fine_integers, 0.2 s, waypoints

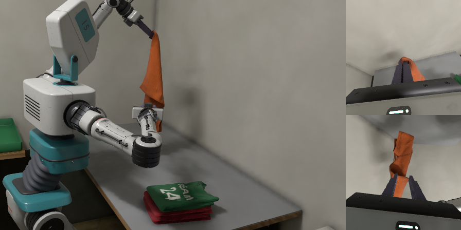R 430 -94 313, 60 80 -7, -80 60 0, 40. L 535 51 627, 78 -13 -61, -23 -97 -9, 3. Base. Camera -509 -1384 725, 62 74 -27, 78 -63 8
43027,-9379,31309,-7590,15094,7011,3986,53550,5086,62664,27674,-3850,13763,260,0,0,0

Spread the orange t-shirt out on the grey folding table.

43182,-9505,31309,-7260,15018,6902,3986,54423,4894,62664,27049,-827,13358,21,0,0,0
